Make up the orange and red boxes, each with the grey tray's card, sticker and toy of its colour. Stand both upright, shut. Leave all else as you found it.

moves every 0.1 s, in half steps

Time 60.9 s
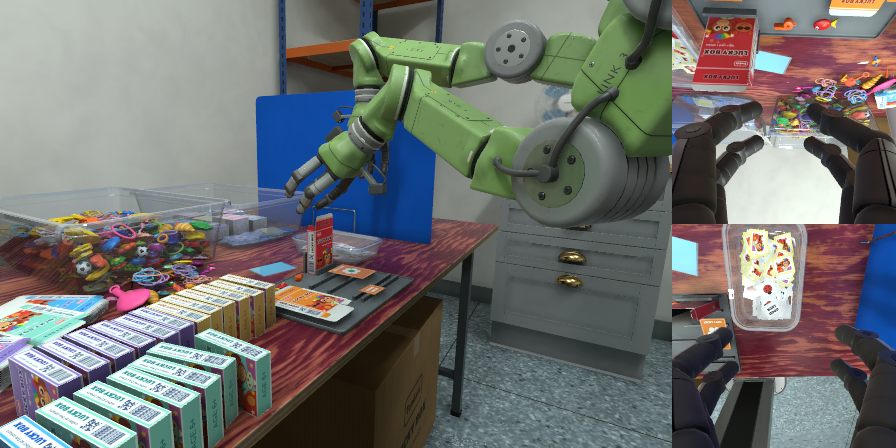C512 R520518486500600500552500585093t518445647i518555647m482555647r482445647e583462442 L488528432442573537447501415040t518528647i518472647m482472646r482528646e558507344

L441548471462500439500
L445562477467498449500
L456570481475498459500
L470578487483496472500
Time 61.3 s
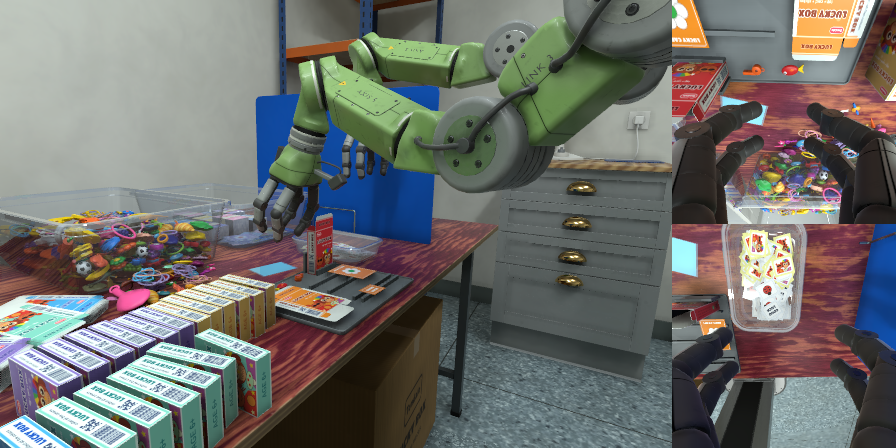C512 R519518486500600500552500585093t518445647i518555647m482555647r482445647e583462442 L477541426474595516447500415040t518528647i518472647m482472646r482528646e543501359

L480576494490494484500
L490564496494496492500
L494544498
L498522498500498500500
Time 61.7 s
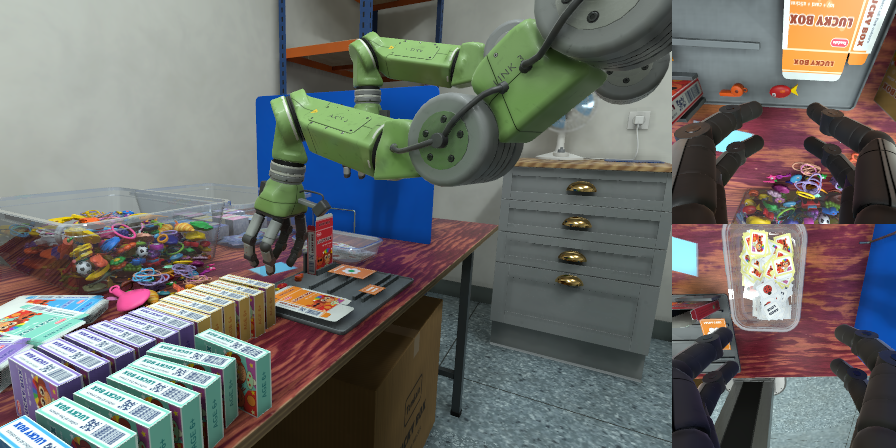C512 R520518486500600500552500585093t518445647i518555647m482555647r482445647e583462442 L474555425482598510449500414040t518528647i518472647m482472646r482528646e538501363

hold
hold
L502506500
L502516500500498500500
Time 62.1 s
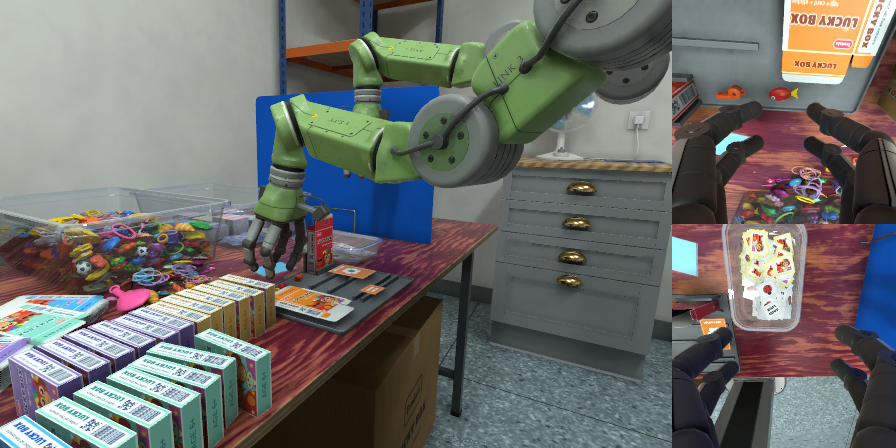C512 R520518486500600500552500585093t518445647i518555647m482555647r482445647e583462442 L474556425482598511450500413040t518528647i518472647m482472646r482528646e538501362

L502524500
L502526500500498500500
L502522498
L502512498
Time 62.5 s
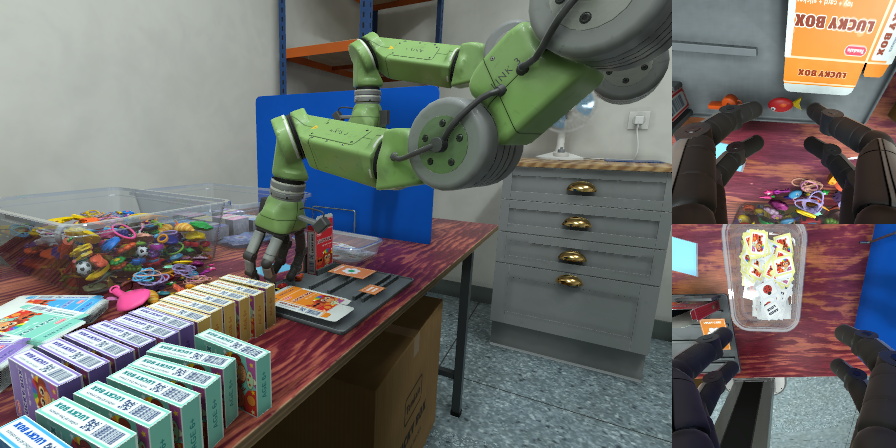C512 R519518486500600500552500585093t518445647i518555647m482555647r482445647e583462442 L474562425482598510452500413040t518528647i518472647m482472646r482528646e538502363

hold
hold
hold
Lt500495500i500505500m500505500r500495500
Lm500510500r500490500
